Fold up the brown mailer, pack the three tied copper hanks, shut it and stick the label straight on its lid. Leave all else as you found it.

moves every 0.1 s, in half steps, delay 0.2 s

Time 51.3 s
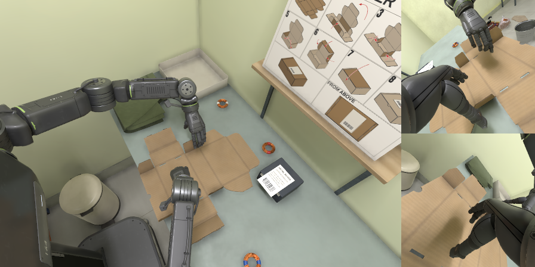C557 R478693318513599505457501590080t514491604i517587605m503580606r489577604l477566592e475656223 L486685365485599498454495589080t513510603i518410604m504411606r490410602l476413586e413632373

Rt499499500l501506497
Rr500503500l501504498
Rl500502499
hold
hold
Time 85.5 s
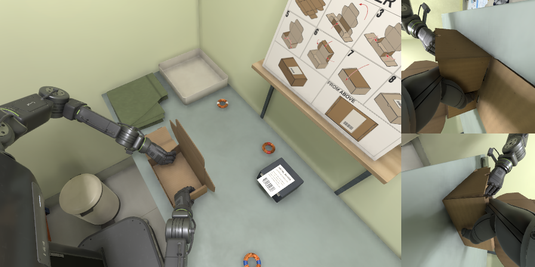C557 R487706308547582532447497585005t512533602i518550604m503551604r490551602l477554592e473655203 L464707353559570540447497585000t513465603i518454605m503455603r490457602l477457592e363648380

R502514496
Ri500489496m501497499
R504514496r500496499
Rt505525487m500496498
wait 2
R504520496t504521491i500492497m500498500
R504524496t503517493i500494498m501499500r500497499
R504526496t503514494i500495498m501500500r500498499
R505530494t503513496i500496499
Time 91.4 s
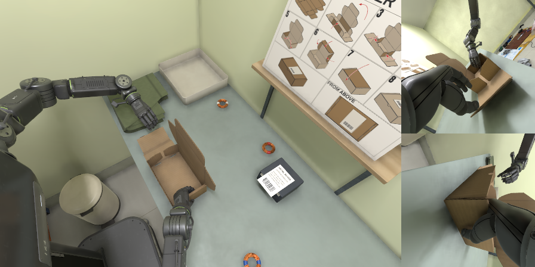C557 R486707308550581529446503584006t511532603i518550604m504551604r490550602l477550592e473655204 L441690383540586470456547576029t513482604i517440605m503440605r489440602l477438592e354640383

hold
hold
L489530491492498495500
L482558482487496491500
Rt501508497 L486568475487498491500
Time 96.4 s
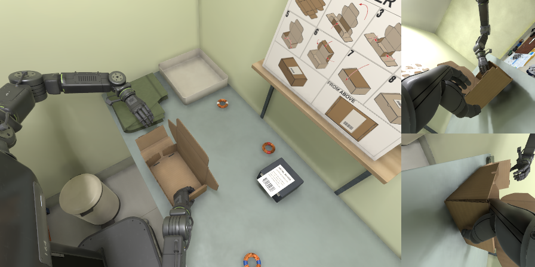C557 R486707308551581529446503584007t510531603i518550604m504551604r489549602l477550592e473656204 L440680378545582464456555571044t512489604i517433605m503432605r489432603l477430592e348633385

L498502496
hold
L500500496
hold
L500498498
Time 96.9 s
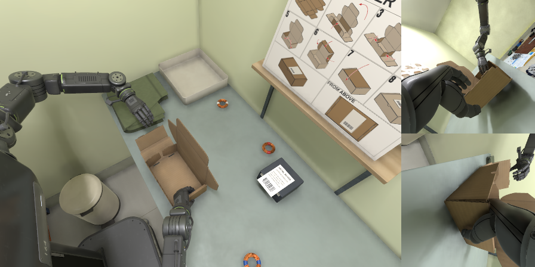C557 R486707308551581529446503584007t510531603i518550604m504551604r489549602l477550592e473656204 L440680378545582464456555571044t512489604i517433605m503432605r489432603l477430592e348633385

hold
Rt503512496i499495499m500499500 L496504500
R500504498494498495500t504522491i499490497m500496499r501496499 L488532503490494495500
R500506498491498493500t505527486i499487494m500494498r501495498 L482562504483490490500e499562472
Rt505527486 L488578495479492486500e512590459
Rt505528486i499486494m500494498l500499500 L504578482481498486500
L524558462489504491500
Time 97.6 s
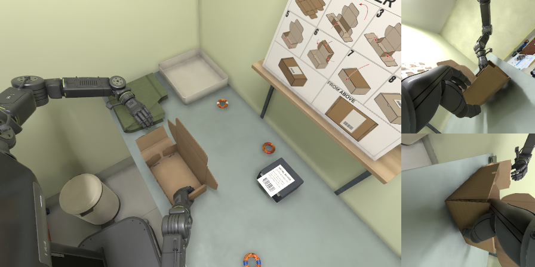C557 R486707308553581526446508584004t510533603i517549604m504550604r489549602l477550592e473656205 L438688379550577459456562565044t512489604i517433605m503432605r489432603l477430592e349641381

Rm500495498 L537536447496506498500
L546518438500506500500
L546510436500506502500t500502500i500498500m500497500r500497500l500498500
L546502438500508504500
L544494442499508506500i500497500e530508501
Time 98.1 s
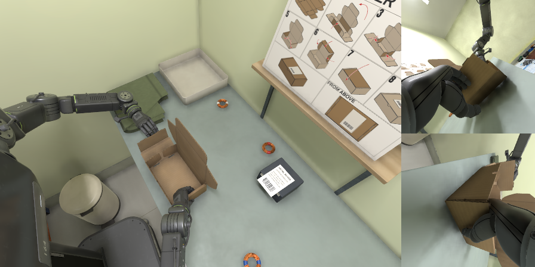C557 R486707308553581526446508584004t510533603i516549604m503550604r489549602l477549592e473656205 L445696369551573454461567563044t512490604i517433605m503432605r489432603l477430592e355652376

L542488442499506506500
L539488443501502506500i501499501
L537490445504500504500
L533492449506500505500t500498500i500502500m500503500r500502500l500501500
L528498454514498505500t500494500i500502500m500502500l500502500
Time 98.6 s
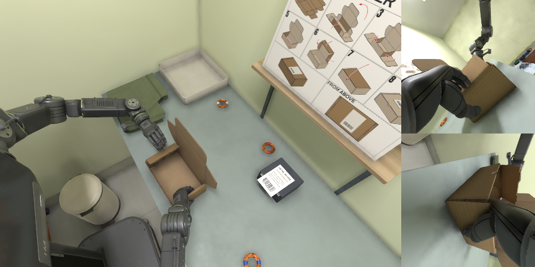C557 R486707308553581526446509584004t510533603i516549604m503550604r489549602l477549592e473656205 L453695357546575452460566564048t512491604i518431605m503430605r489430603l477428592e360654376

L523502464523498508500t501487499i500507499m500503499r500504500l499504500
L514508475535496511500t501492500i500504500m500501500r500505500l499505500
L508512483545494514500t500494500i500504500m500503500r500506500l500505500
L503512488553492515500t500505501i500500501r500501500l500500499e499450534
L499514492557490513500t500504500r500502500l500501500
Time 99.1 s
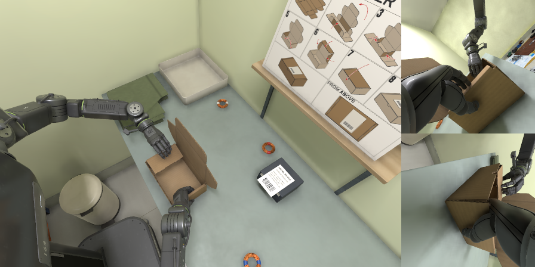C557 R486707308553581526446508584004t510533603i516549604m503550604r489549602l477549592e473656205 L458696351541585468455550574035t513481604i518434605m503433605r489435603l477434592e361651378

L496516496557490511500t500497500i500503500r500503500l500503500
L494518499556490507500t500492499i500506499m500501500
L494522501552490499500i500505499
L492526501549490488500t500495499i500505500m500501500r500502500l500502500
L494526499540494480500t500497500i500506500m500502500l500502500
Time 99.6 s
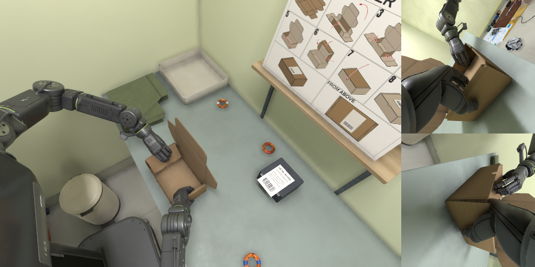C557 R486707308553581526446508584004t510533603i516549604m503550604r489549602l477549592e473656205 L457700351536593507447514583030t513478604i517434605m503435605r489439603l477437592e361642383

L494524499530496475500t500497500r500502500l500502500
L494526499522498476500t500496499i500506499m500502499l500502500
L494526501516500481500t500496499i500507499m500502500r500502500
L496524504t500495499i500508499m500502500
L498520504t500496499m500502500
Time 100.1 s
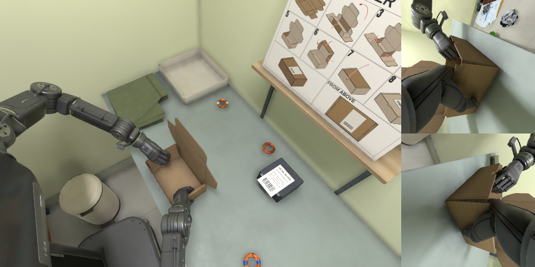C557 R486707308553581526446508584004t510533603i516549604m503550604r489549602l477549592e473656205 L457704351550582527445505584023t513473603i517436605m503437605r489441603l477440592e357645381

L498516504t501495499i500509499m500503500r500503499l500502500
Lt501493498i500509498m500504499r500503499
L498514504502500500500t501492497i501510498
Lt502490497m500503500l500502500
L495514506t502489497i500509499m500503500
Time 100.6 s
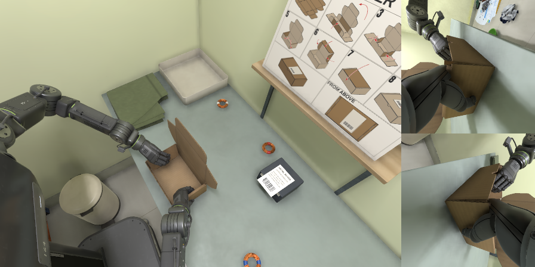C557 R486707308553581526446508584004t510533603i516549604m503550604r489549602l477549592e473656206 L457706351551581529445505584018t513471602i517440605m503440604r489443602l477442592e356646380

Lt502488496i500509499r500502500
Lt502486495i500510498m500504499l500501500
L498514504t502486494i500512497m500505498r500503499l500502500
Lt503485494i500513497
Lt503484494i500513497m500505499r501503499
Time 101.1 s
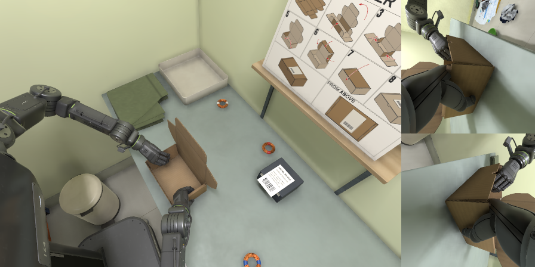C557 R486707308553581526446508584004t510533603i516549604m503550604r489549602l477549592e473656206 L456706351550581529445504583015t512469602i517442605m503442605r489444602l477444592e356646380

Lt503482493
Lt503481492i500513496m501505499l500501500
Lt503479491i500514496m501506498
Lt504478490i500515495l500502500
hold
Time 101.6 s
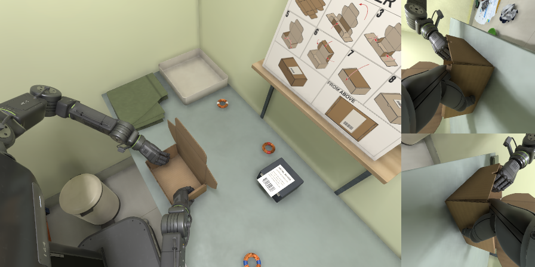C557 R486707308553581526446508584004t510533603i516549604m503550604r489549602l477549592e473656206 L456706351550581529445504583012t512469602i518444605m504445604r490446601l477446592e357646380

Lt504476489i499515495m500506498r500502500
hold
Lt504475488r500503499
Ri501485494r500496499 L498514504
hold
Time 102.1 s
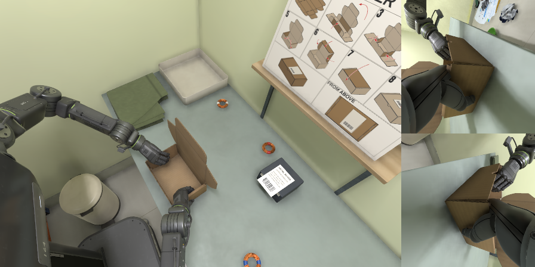C557 R486707308553581526446508584004t510533603i516549604m503550604r489549602l477549592e473656206 L456706351550582530444504583010t512468603i518446605m504446604r490447602l477447592e356646380

hold
hold
L498516504
hold
hold
L498520504t504477489i499513495m500505498r500502500
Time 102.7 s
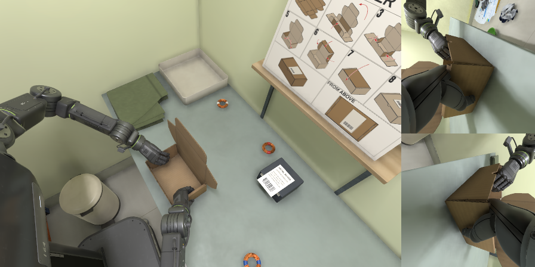C557 R486707308553581526446508584004t510533603i516550604m503550604r489550602l477549592e473656206 L456706351550582530444504583010t512468603i518446605m504446604r490447601l477447592e356646380

L498524504t504480491i499512496m500504498
L498526504t504483493i500510497m500503499
L498530504t504484493i500509497
L498532504t503485494m500502499
Lt503486495i500507498
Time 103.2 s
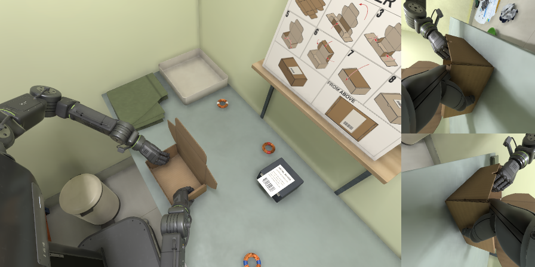C557 R486707308553581526446508584004t510533603i516550605m503550604r489550602l477549592e473656206 L456706351549582530444504583009t511469603i517447605m503446604r490447602l477447592e357647380

L497532506t504486495
Lt504487495
L499526506
L499520506i500504499m500500501
L499514506t504487496
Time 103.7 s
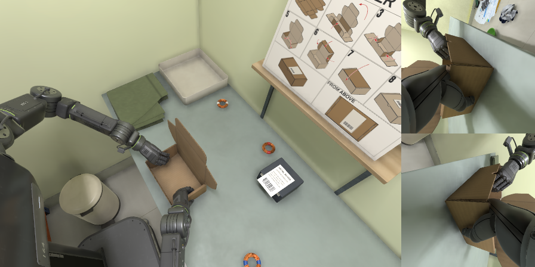C557 R486707307553581526446508584004t510533603i516550605m503550604r489550602l477549592e473656206 L456707351548583529444503583008t510469603i517450604m503448603r490449601l477447592e357647380

L499510506m500499500
Lt504488496
L500510504
hold
hold
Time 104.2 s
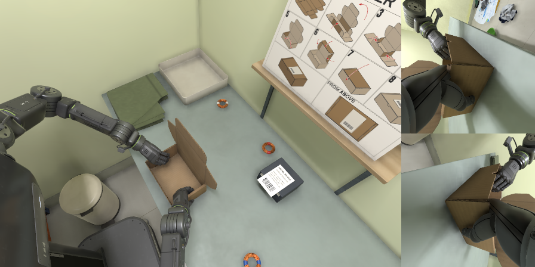C557 R486707307553581526446508584004t510533603i517549604m503550604r489549602l477549592e473656205 L456706351549582530444503583008t511469603i518449604m503447604r490449601l477447592e357647380

L498512504t503485494i500506498m500501500r500501500
Lt504476489i499510496m500504499r500502499
Lt504475488i499511496
Lt505474487i499512495m500505499r500503499l499502500
L500514504r500502500
hold
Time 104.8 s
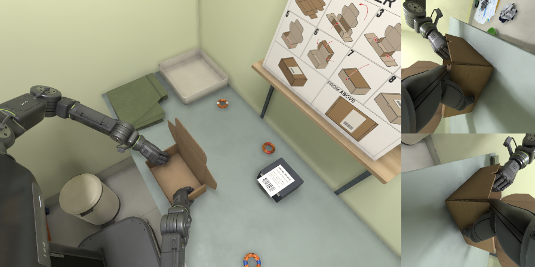C557 R486707307553581526446508584004t510533603i517549604m503550604r489549602l477549592e473656205 L456706352549582530444503583005t511468603i517451604m503449603r490449601l477447592e356647380

Rt504527486r501495498 Lt505474487
Lr500502499
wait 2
L500520504t504479490i500508497m500502499r500501500
L500524504t504483493i501506498m500501500
L500526504t503485494i501505498m501500500
L500530504t503487495i500504499m500499500
L500532504t503488496i500503499
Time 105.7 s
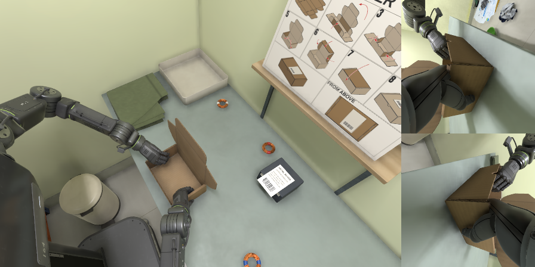C557 R486707307553581526446508584004t510533603i517550605m503550604r489549602l477549592e473656206 L456706351549582530444503583005t511468603i518451604m503450604r489450601l476449592e357647380

L498534504t503489496i500502499
L497536506
L499536506t503489497m500499501
Lt504490497i500501500
hold
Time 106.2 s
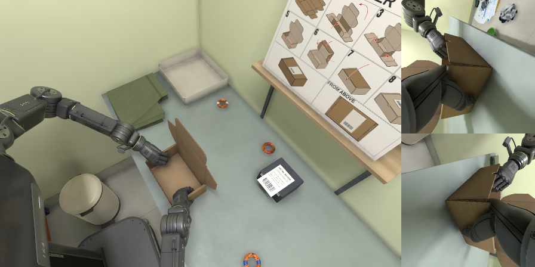C557 R486707307553581526446508584004t510533603i517550605m503550604r489549602l477549592e473656206 L456707351548582530444503582007t510470603i518452603m503449604r490450601l476449592e357647380

L497526506
L497518506
L497510506
L499504506
L499504506
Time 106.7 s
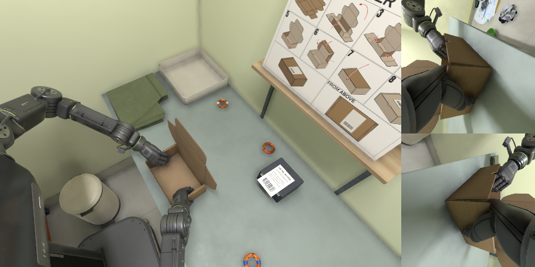C557 R486707307553581526446508584004t510533603i517549604m503550604r489549602l477549592e473656206 L456707351548583529444503583007t510470604i518451604m503448604r490451601l476449592e357647380

L497504506t503490497
hold
L498506504t501490497i500502500m500501500l500501500
hold
hold
R500504500t502514494i500492497m500497499r500498499 L498504502t500495499i500501500
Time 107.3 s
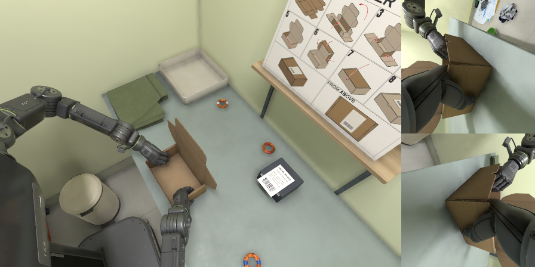C557 R486707308553581526446508584004t510533603i517549604m503550604r489549602l477549592e473656205 L456707351550581530444504583007t512469604i518451605m503449604r489450601l476450592e357647380

R500502498t500501500i500499500m500499500r500499500 L498504500t500500499i500500499m500499500l500499500
R498502498t500499500i500501500m500501500r500501500l500501500 L498502500t500501500i500499500m500498500r500499500l500498500
R498500498t500499500i500502500m500502500r500502500l500502500 L498500500t500501500i500498500m500497500r500498500l500497500
Rt500499500i500502500m500503500r500503500l500503500 Lt500501500i500497500m500497500r500497500l500497500
R498496498t500501500i500500499m500501500r500501500l500501500 L496496500t500499500i500499500m500499500r500499500l499500500
R495476493506496503500t501494500i500505500m500505500r500506500l500506500 L490478497t500506499i500494500m500495500r500494500l500494500
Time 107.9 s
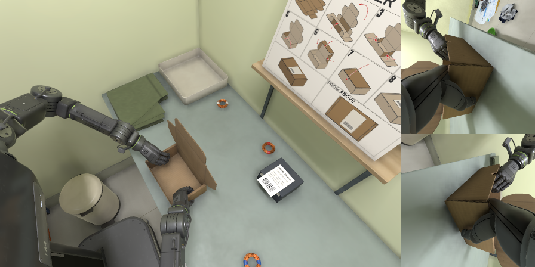C557 R486707308553581526446508584009t510530604i517552605m503552604r489551602l477551592e473656205 L456707351550581529445504583012t512472604i518449604m503446604r489449601l477447592e356647380

R491454489513492507500i500503500m500503500r500503500 L487456493t500505500i500497501m500497501r500496500
R489434487517490512500t502489500i501509501m500509501r500508500l500508500 L485438491t501510500i500491500m500492500r500491500l501491500
R489426489517490512500t502487500i501513501m500513501r500510500l500511500 L485428489t501513501i500487501m500488501r500489501l500487500
R493416491t501483501i501517501m500517501r501512500l499516500 L489418493t501515500i500484500m500485500r500485501l500485500
R501412490505498507500t501498500i500501500m500501500r500501500l500504500 L488412499498498502500t500502500i500499500m500499500r500499500l500499499
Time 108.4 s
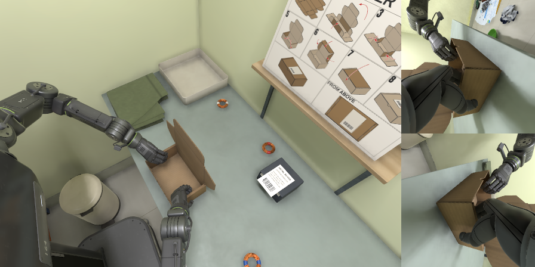C557 R484698306547581535442499582029t512520604i517561605m503561605r489560602l477561592e475651200 L454698350551581529445504584031t512482604i518439605m503438605r489439602l477437592e353642382

R533432469501516514500t500498500i500501500m500501500r500503500l500502499 L474422522485480511500t500502500i500499500m500499500r500498500l500500499
R566462442498534524500t500495500i500505500m500504500r500507500l500505499 L454438542468460521500t500506500i500495500m500496500r500494500l500495499
R592484420497548530500t500487500i500513500m500513500r500514500l500510499 L440452559457446528500t500513500i500487500m500487500r500486500l500489499
R601494411495554534500t500483500i500517500m500517500r500517500l500512497 L436456566451440530500t500517500i499486500m500484500r500483500l500488497
R603496409495556534500t500486500l500508497 L439458569451440532500i499489500l500491496
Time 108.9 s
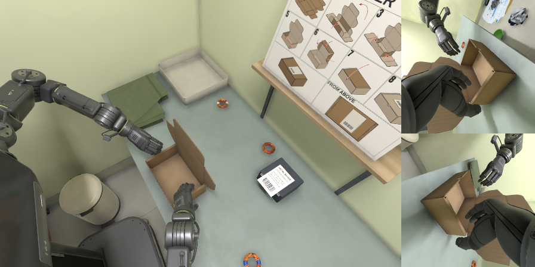C557 R492686298542586530455491589053t512508605i518573606m503573606r489572603l477574592e477644192 L447683356538589525431509572053t513493605i518427605m503427605r489427603l476424592e347628386

R603496409495556536500i500505499m500506499r500507499l500507497 L449460570451440532500i500493500
R605496409495556534500 L469464572455440528500
R605496409495556534500 L493466572462442525500
R605496409495556534500 L531468573474448516500
R605496409495556534500 L567470576487454509500
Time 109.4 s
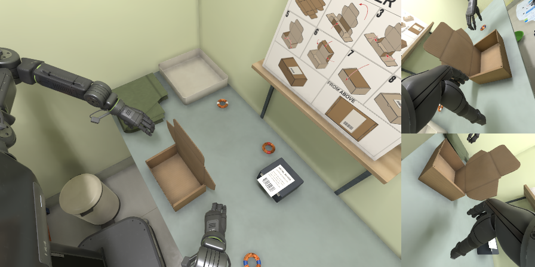C557 R514686278526596512497488599076t512494605i517581607m503584605r489584602l477584588e475637182 L438675370510599503405509531078t513506604i518415605m503416605r489415603l477417589e341612387

R605500409495556536500 L601474578498456504500
R598506415495552534500 L621478577502456502500
R577532431496542526500 L634478575502456502500
R553556451497528516500 L638478575502458502500
R527554472e505512516 L638476573502458502500
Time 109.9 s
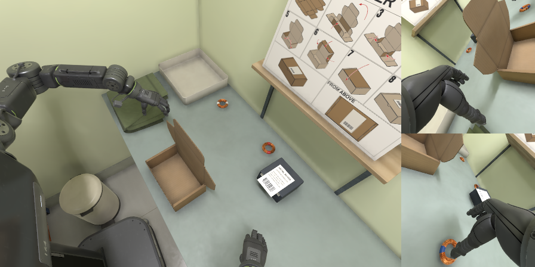C557 R534687260504600503537495593076t512494605i517581607m503584605r489584602l477585588e476635182 L458670387505600499400505498078t513506604i518415606m503416605r489415602l477417588e358631387

R511532487500506502500 L638476573504458502500
L638476573504458502500
L638476573504458500500
L638476575504458500500
L630476570504460500500
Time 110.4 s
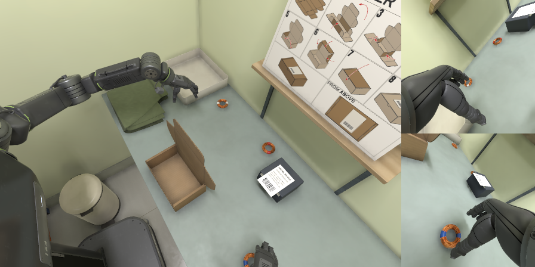C557 R538694256501600503543497590076t512494605i517581607m503584605r489584602l477585588e476636183 L487665403503600499406502467078t513506604i518415606m503416605r489415602l477417588e391637382

L592482547506472503500
L546490520506484501500
L514494505
hold
hold
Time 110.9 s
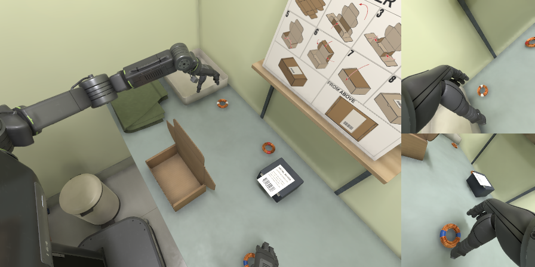C557 R538694256501600503543497590076t512494605i517581607m503584605r489584602l477585588e476636183 L505662412502600500413502450078t513506604i518415606m503416605r489415602l477417588e414628374

hold
R500538502
R500574504
R498588502500502500500
R496576502
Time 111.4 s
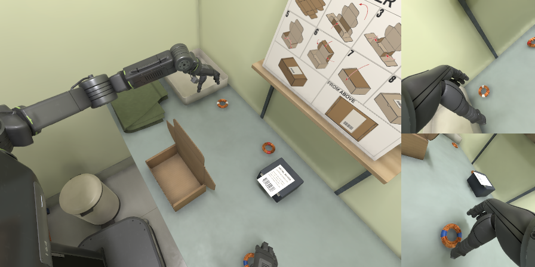C557 R538699256501600503543497590076t512494605i517581607m503584605r489584602l477585588e476638185 L505662412503600501414503450078t513506604i518415606m503416605r489415602l477417588e414629374

R496548500
hold
hold
Rt500502500m500496501r500496500l500498501
Rt500508500i500497499m500491501r500490500l500493503
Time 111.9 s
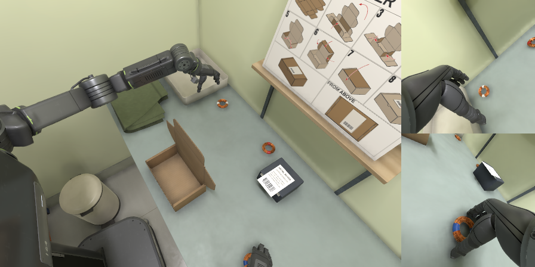C557 R538709256501600503544497590077t512494605i517582606m503584605r489584602l477585588e475643188 L505662412503600501414503450078t513506604i518415606m503416605r489415602l477417588e414629374

Rt500511500i500494499m500487500r500487500l500490504
Rt500511500i500494499m500488500r500487500l500491503
Rt500511500i500492499m500488500r500487500l500491501
Rt500511500i500490500m500488500r500488500l500488500
Rt500499500i500489500m500501500r500495500l500489500
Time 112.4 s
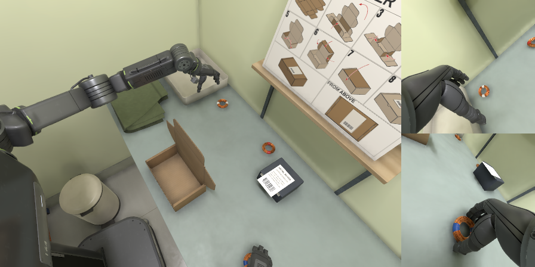C557 R538709256501600502544497590056t512504605i517574606m503570606r489567602l477572592e475643188 L505662412503600501414503450078t513506604i518415606m503416605r489415602l477417588e414629374

Ri500488500l500495500
Rt500508500i500500499m501497499r500501500l500501500
Rt501518500i500499500m501494499
Rt502525498i500496499m500492498r500499500
Rt502521499i500493500m500494499
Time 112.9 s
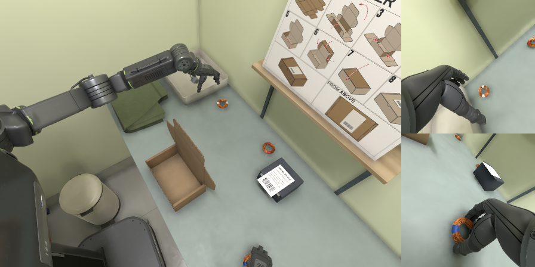C557 R538709256501600502544497590052t512504605i518569606m503569606r489563602l477565592e475643188 L505662412503600501413503450078t513506604i518415606m503416605r489415602l477417588e414629374

R498500502500500500500t501520498i500491499m500492498r501497500l500499500
hold
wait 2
R498462500
R498426500
R498398500
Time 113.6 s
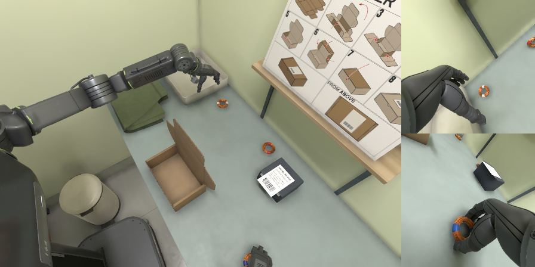C557 R538709257501600502543498590051t513505605i518568605m503569605r490563602l477564592e475642188 L505662412503600501413503450078t513506604i518415606m503416605r489415602l477417588e414629374

R492394501
R477404512
R458422524
R428448542
R403470555e497490490
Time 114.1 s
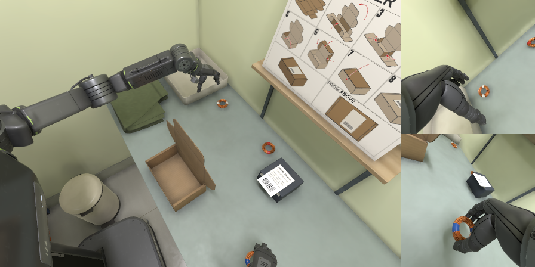C557 R536690258501600502544497590051t513505605i518568605m503569605r490563602l477564592e476635181 L505662412503600501414503450078t513506604i518415606m503416605r489415602l477417588e414629374

R383486568
R375492571
R375494573
R377496575
R384498584
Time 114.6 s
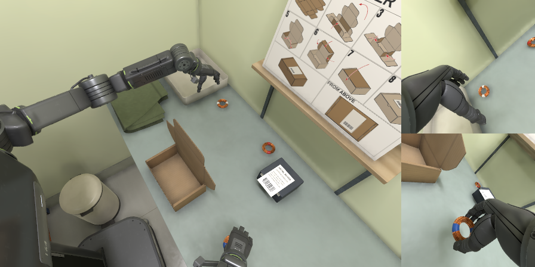C557 R515685270501600502544498590051t513505605i518568605m503569605r490563602l477564592e475635181 L505662412503600501414503450078t513506604i518415606m503416605r489415602l477417588e414628373

R393498593
R402500603
R410502610e514552606
R413504615
R415504617t499520498i499492499m501492499
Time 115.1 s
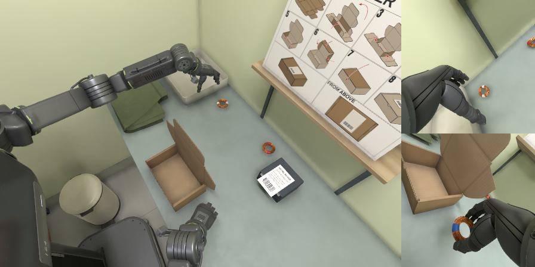C557 R492685290501600502544498590051t513505605i518568605m503569605r490563602l477564592e477646195 L505662412503600501414503450078t513506604i518415606m503416605r489415602l477417588e414628373

R415504617
R417504617
R417502617
R420504609e483512623
R443502577e490498587
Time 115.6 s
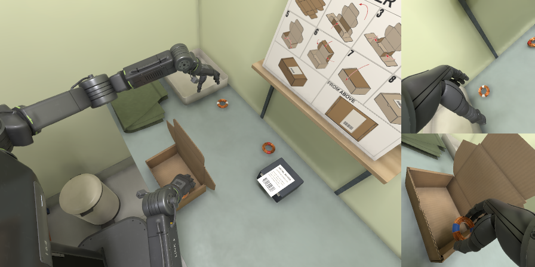C557 R475687315501600502544498590051t513505605i518569605m504569606r490563602l477564592e476655222 L505662412503600501414503450078t513506604i518415606m503416605r489415602l477417588e414629374

hold
R491498509
hold
hold
hold
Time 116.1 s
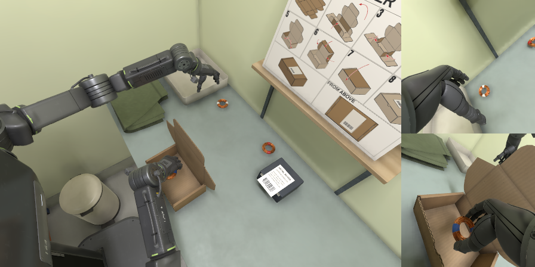C557 R467687328501600502544498590051t512505605i518569605m504569606r490563602l477564592e475655233 L505663412503600501414503450078t513506604i518415606m503416605r489415602l477417588e414628374

hold
hold
R500498496
hold
hold
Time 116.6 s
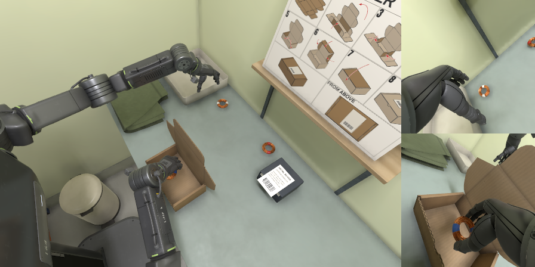C557 R467687328501600502544498590051t512505605i518569605m504569606r490563602l477564592e475655233 L505663412503600501414503450078t513506604i518415606m503416605r489415602l477417588e414628374

hold
R498532496
R498566496
R498588496
R500588498
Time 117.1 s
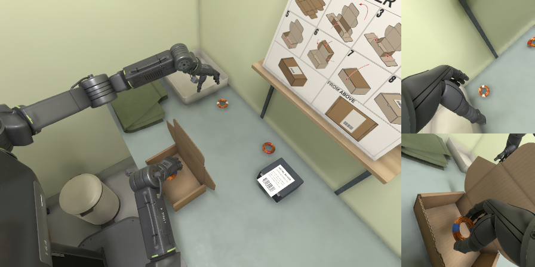C557 R467692328501600502544498590051t512505605i518569605m504569606r490563602l477564592e473657232 L505663412503600501414503450078t513506604i518415606m503416605r489415602l477417588e414629374

R498578498
R498564496t500515499i499494499m500494499r500498499
R498540496t500505500i500498500m500498500r500499500
Rt500499500i500501500m500501500r500501500l500501500
Rt500499500i500501500m500501500r500502500l500502500
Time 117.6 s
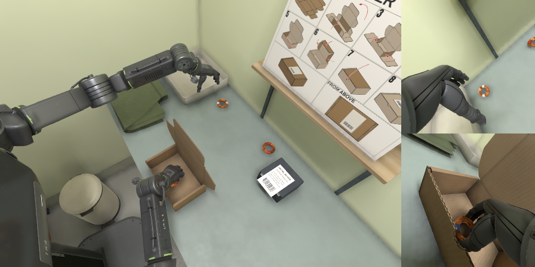C557 R467708328501600502544498590052t513505605i518569605m503569606r489563602l477564592e469662231 L505663412503600501414503450078t513506604i518415606m503416605r489415602l477417588e414628374

Rt500499500i500502500m500502500r500502500l500503500
Rt500498500i500502500m500503500r500503500l500503500
Rt500495500i500507500m500507500r500507500l500507500
Rt500494500i500509500m500509500r500514500l500513498
Rt500497500r500513500l500512498
